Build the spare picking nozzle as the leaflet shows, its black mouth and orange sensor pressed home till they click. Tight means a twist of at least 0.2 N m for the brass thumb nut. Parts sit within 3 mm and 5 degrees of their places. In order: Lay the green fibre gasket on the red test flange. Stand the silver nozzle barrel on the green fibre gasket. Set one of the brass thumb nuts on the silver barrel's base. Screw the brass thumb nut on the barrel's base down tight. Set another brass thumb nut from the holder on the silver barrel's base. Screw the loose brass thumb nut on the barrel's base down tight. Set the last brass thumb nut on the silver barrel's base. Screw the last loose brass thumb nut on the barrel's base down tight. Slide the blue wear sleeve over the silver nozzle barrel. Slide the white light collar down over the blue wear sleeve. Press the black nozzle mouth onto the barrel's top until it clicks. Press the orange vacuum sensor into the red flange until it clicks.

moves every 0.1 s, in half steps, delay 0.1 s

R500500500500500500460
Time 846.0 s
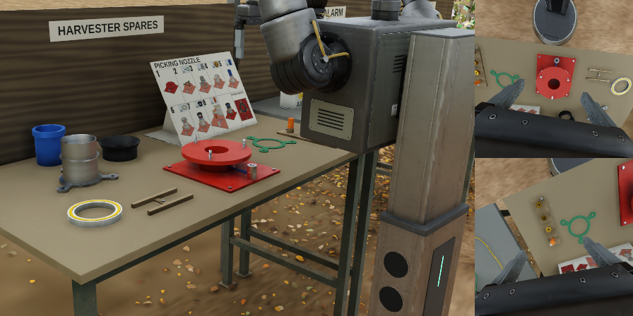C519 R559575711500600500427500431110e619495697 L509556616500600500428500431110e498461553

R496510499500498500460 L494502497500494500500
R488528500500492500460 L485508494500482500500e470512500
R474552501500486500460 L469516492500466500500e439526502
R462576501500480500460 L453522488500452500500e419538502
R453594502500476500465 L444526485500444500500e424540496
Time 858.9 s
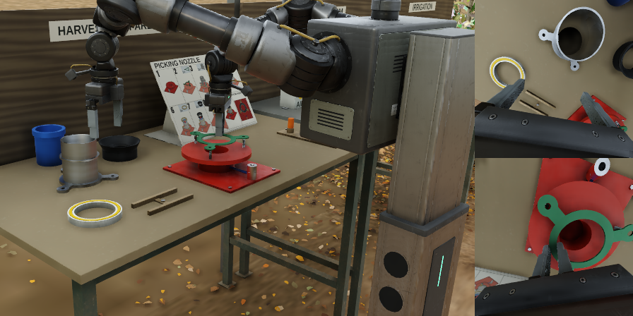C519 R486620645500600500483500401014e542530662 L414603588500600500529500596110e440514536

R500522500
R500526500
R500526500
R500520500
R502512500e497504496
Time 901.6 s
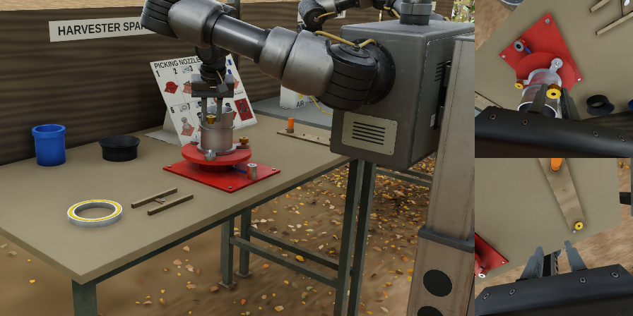C519 R561603696509599487581500558042e611511689 L480602612497595530400500491026e460523536

L500556500
L500536498
L500516498
hold
hold
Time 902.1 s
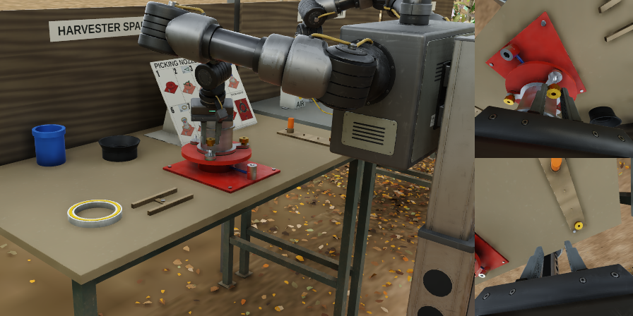C519 R561603696509599487581500558042e611511689 L480616612497595531401500490026e459532537

hold
L502508500500500502500
L502516500498500502500
L502518500
L500514500
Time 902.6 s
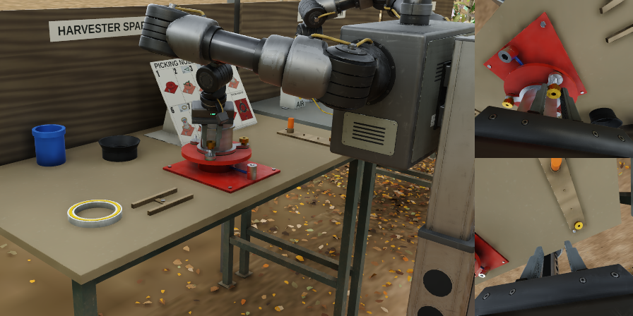C519 R562603696509599487581500558042e611511689 L481618612496595530401499490026e459533538

L500516498
L500516498500502500500
L500512500500516500500
L502506500500530500500
L502502500500536500500
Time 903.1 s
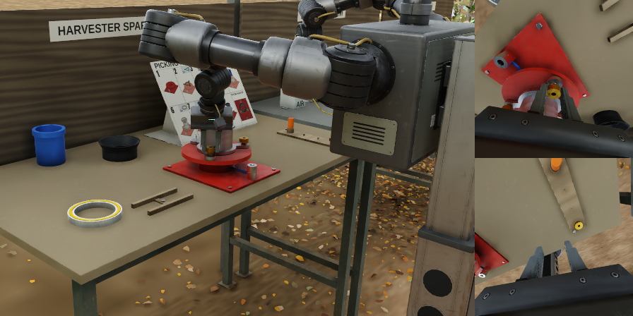C519 R561603696509599487581500558042e611511689 L480622611499595530400499497026e459536538

L502502500500536500500
L502502500500524500500
hold
hold
L502502500500500500510
L502502500500500500504
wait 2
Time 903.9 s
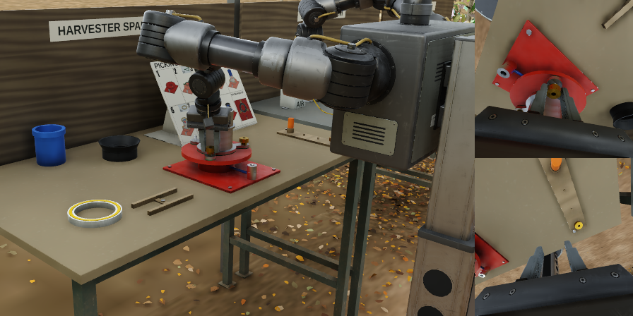C519 R562603696509599487581500558042e611511689 L480622611505595529402499518026e458536536

hold
hold
L498498498
L496498485
L493498473502500498500e490496470
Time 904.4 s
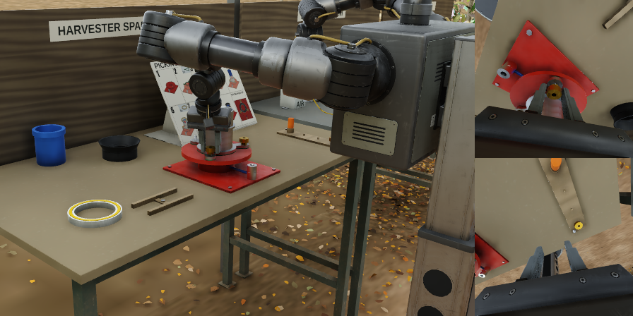C519 R562603696509599487581500558042e611511689 L481622611505595529402499518030e458536536

L499498476e493494477
L509500493
L516502530
L514500560
L507500553
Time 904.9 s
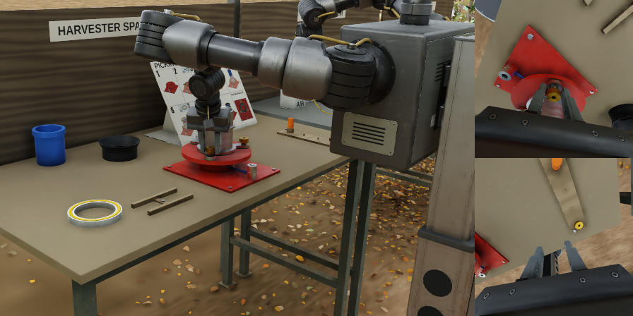C519 R561603696509599487581500558042e611511689 L481622611505595530401499517030e457536534

L493500519
L486500472
L486500440
L497500449
L511498481
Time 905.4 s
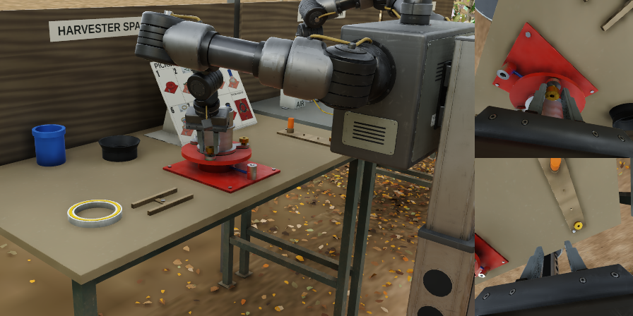C519 R562603696509599487581500558042e611511689 L479622609505595530402500518030e457536534

L518500531
L516500563e521496555
L507500553e518494545
L494500517
L484498470
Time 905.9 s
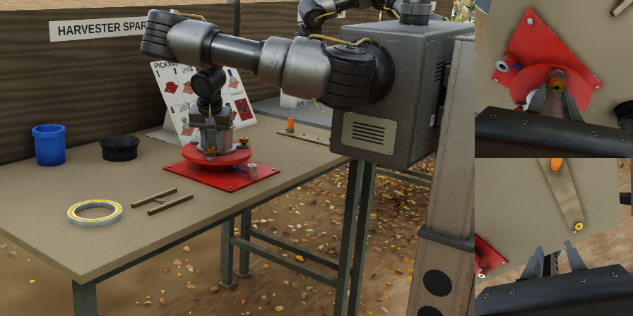C519 R562603696509599487581500558042e611511689 L481622616505595530402500518030e459536540

L484500437
L497500449
L510500483
L518500531
L516502561
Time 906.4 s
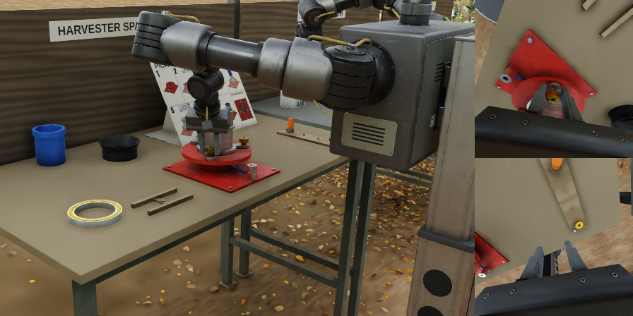C519 R561602696509599487581500558042e611511689 L480622608505595530402500517030e457536532

L507500551
L494500517
L484500472
L486500440e481492447
L497500447
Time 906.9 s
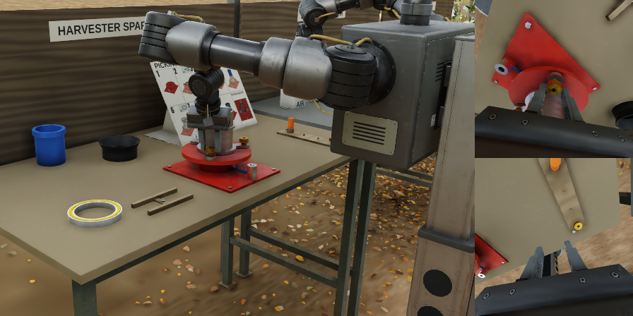C519 R562603696509599487581500558042e611511689 L480622612506595530402500518030e458537538

L509500481
L518500529
L516500561
L507500553
L493500519
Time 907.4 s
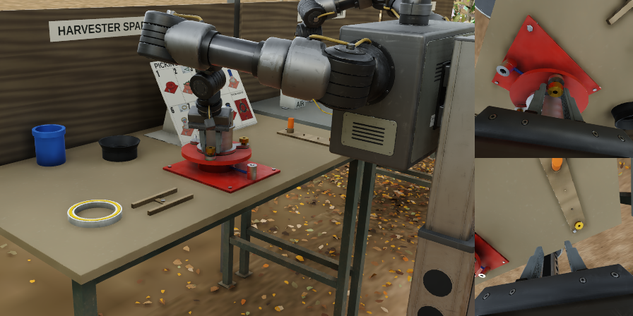C519 R561603696509599487581500558042e611511689 L481622615505595530402500517030e459536538

L484498472
L484500439
L497500447
L511500481
L518500531
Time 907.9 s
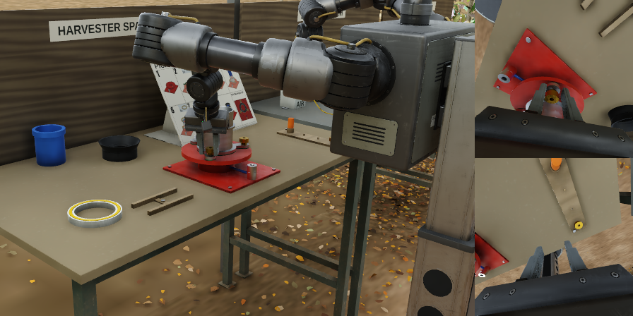C519 R561603696509599487581500558042e611511689 L480622607505595531402500518030e456537532

L516500561e521496555
L507500551
L493500519
L484498472
L484498439
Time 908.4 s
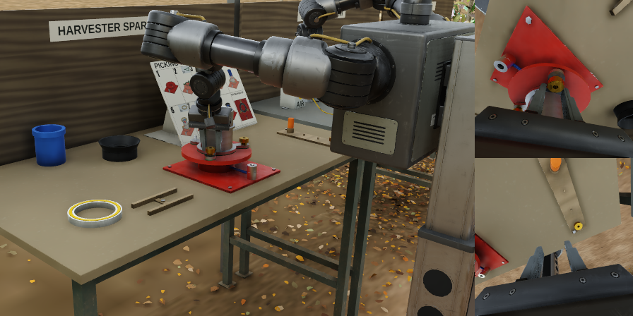C519 R562603696509599487581500558042e611511689 L481623616505595530402500518030e459536540

L497500447
L511500481
L518500531
L516500561
L507500553
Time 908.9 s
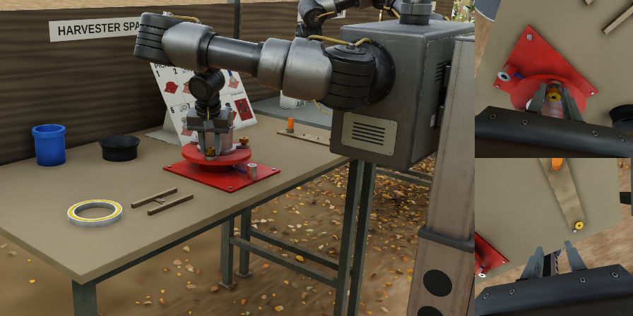C519 R561603696509599487581500558042e611511689 L481623611505595530401500517030e457537534

L493500519e505496511
L484500470e491492475
L484498439
L487500448
hold
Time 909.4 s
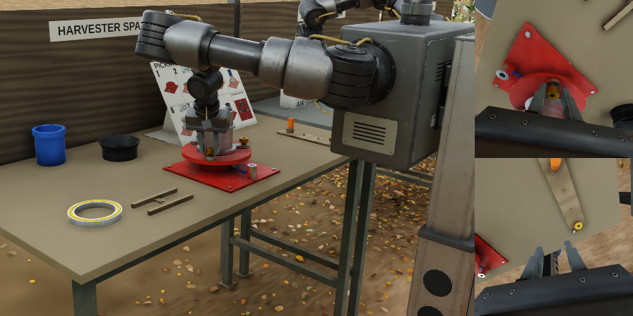C519 R562603696509599487581500558042e611511689 L480623609506595530402500518030e457536535

hold
hold
L508500501
L518500504
L520500531
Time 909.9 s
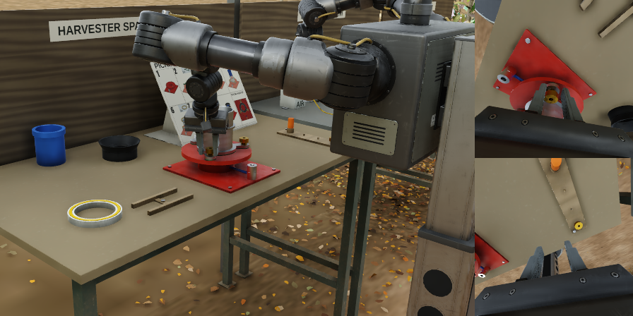C519 R562603696509599487581500558042e611511689 L480623608505595530402500518030e456536532

L515500556
L507500551
L495498522
L485498474
L484500439
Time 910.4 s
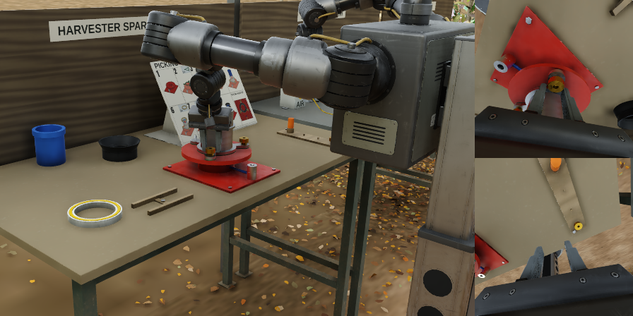C519 R562603697509599487581500558042e611511689 L481623616505595530402500518030e459537540

L497500447
L511500481
L518500531e512492532
L516502561
L507500553
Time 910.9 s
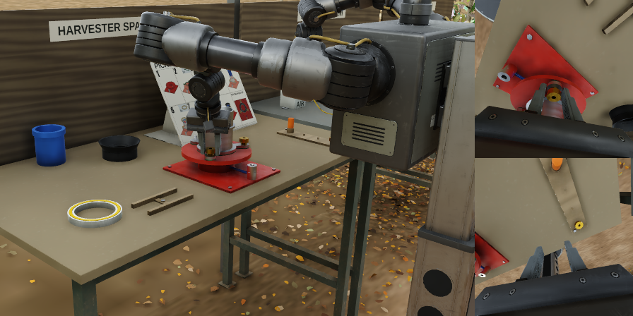C519 R561603696509599487581500558042e611511689 L481623611505595530401500517030e457536535

L493500519
L484498470
L484500437
L497500447
L510500483
